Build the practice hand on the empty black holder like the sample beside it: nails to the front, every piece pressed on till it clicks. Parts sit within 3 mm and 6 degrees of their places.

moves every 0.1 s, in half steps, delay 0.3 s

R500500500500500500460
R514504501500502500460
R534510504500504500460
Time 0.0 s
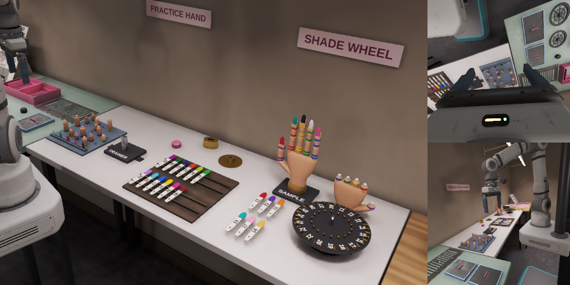C530 R345628563500600499433500574110e365532480

R566520507500506500460
R596530512500510498460
R616536514500514498500
R624538514500518500500
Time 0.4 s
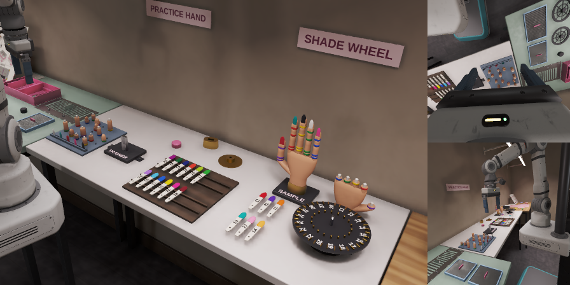C530 R352630564500600500435500576089e366532481

R626538513500522500500
R626540513500522498500
R626540515500524498500
R628540515500526498500
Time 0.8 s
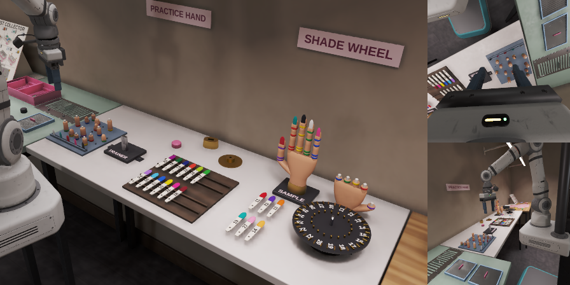C530 R378638567499600499446500584058e371533487

R628538515500526498500
R626538513500528498500
R626540515500528498500
R628540515500528498500
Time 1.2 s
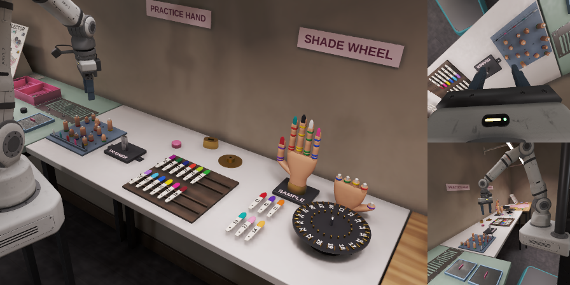C530 R405647571499600499462500592058e380537497

R628540515500528498500
R626540515500528498500
R626540515500528498500
R627540517500528498500
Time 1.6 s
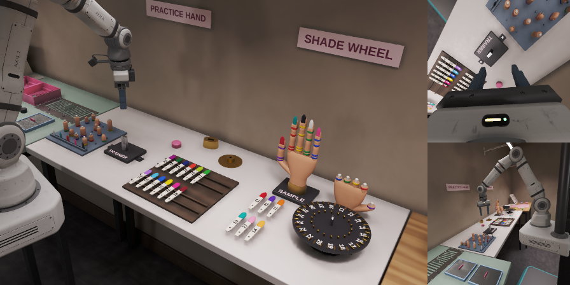C530 R432655574499600500482500598058e393543508

R628540515500526498500
R626540515500524498500
R626540515500524498500
R625542517500522498500
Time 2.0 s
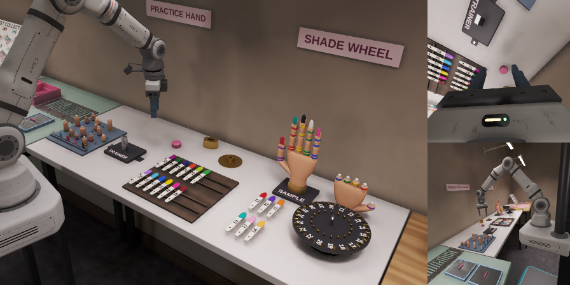C530 R458664577499600500502500600058e410555516

R624542516500520498500
R620542515500516498500
R600536513500512498500
R572528508500508498500
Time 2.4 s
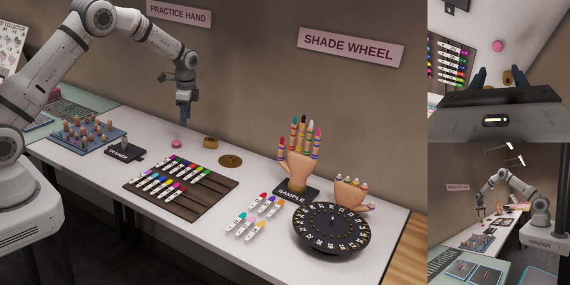C530 R485673581499600499518501598058e427572523

R542516506
hold
hold
hold
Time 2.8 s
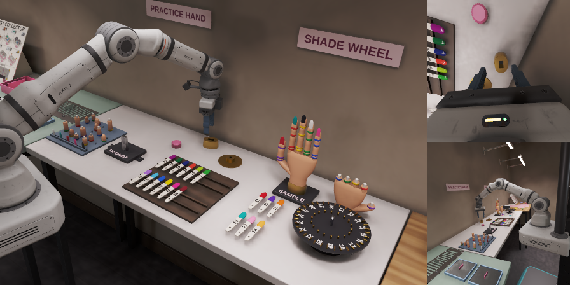C530 R501679583500600499524501597058e437587525

hold
hold
hold
R502528499500502500500
R504558499
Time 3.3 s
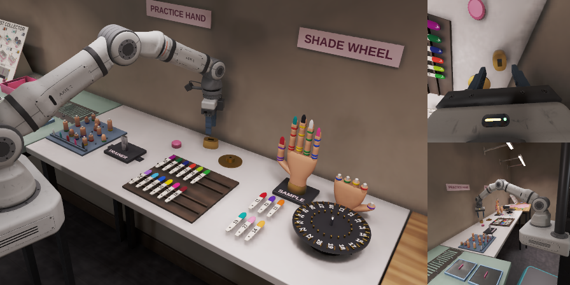C530 R502679583500600500524500597058e437587525

R502574499
R500564500
R500546500
R500526500502500500460
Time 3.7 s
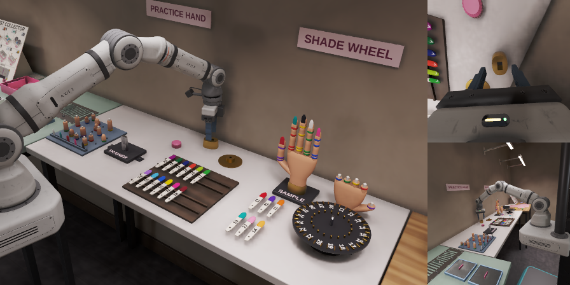C530 R502689583500600499525501597058e439592527

R500510500502500500460
R499502498500500500460
R500500500
R500500500500500500460
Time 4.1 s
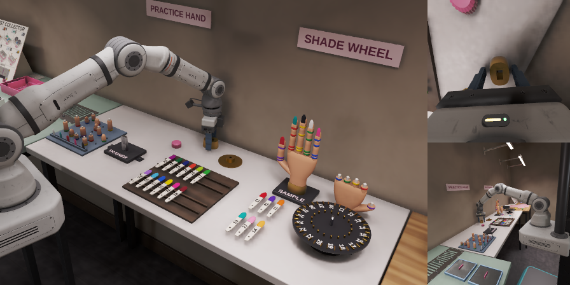C530 R502696583500600500525500597057e440595528

R500498500500500500490
R498496500500500500490
R498478500500496500490
R490458498500488500500
R458438494500464500500
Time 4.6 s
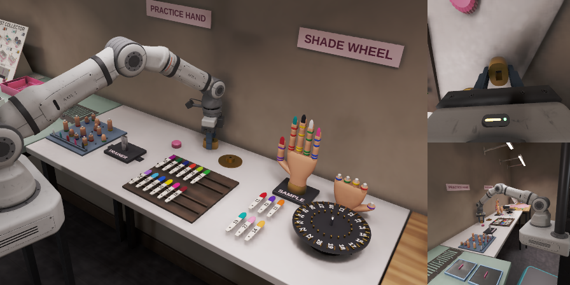C530 R502696583500600500525500597041e440595528

R426434491500440500500
R406440489500420500500
R403454486498410501500
R407466487498408501500
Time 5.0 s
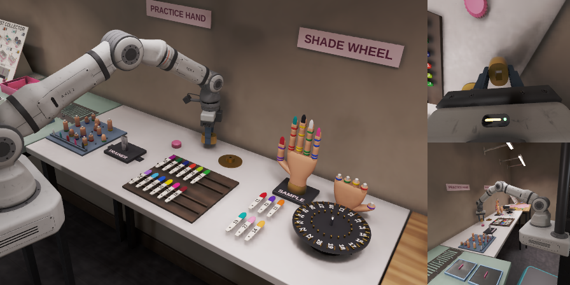C530 R496687582500600500506500600041e434582525

R410474490498408500500
R412478488500408500500
R416480489500406502500
R416482489498406501500
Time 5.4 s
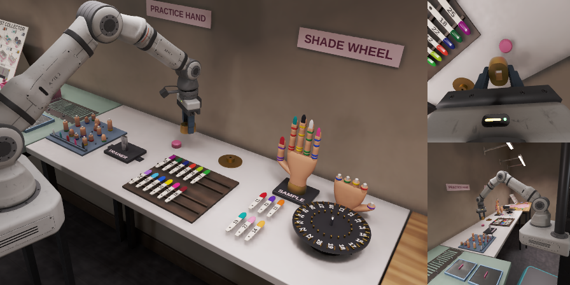C530 R476677579500600500444500583041e421566522

R416486489498408500500
R414488488500408500500
R412488488500406502500
R406488489498406501500
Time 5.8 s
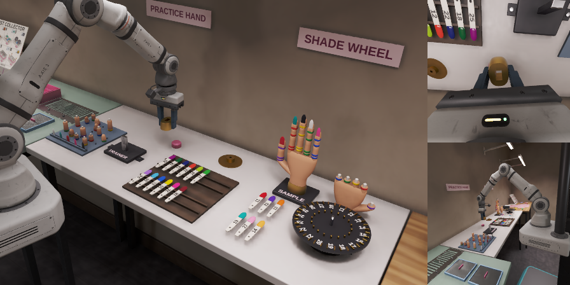C530 R458674576500600500404500527041e410556519

R400490487498408500500
R394496486500412500500
R394502486500422502500
R416510489500444502500
